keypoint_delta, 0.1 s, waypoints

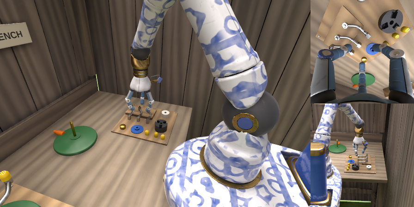R -54 405 639, -1 100 0, -10 0 -100, 58, tips 0 -37 147, 32 18 147, -33 19 146. Base. Camera 506, 2 52 85, 100 -3 0

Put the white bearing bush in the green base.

R526504512507500506498501498t500500500i500500500m500500500 B500500500
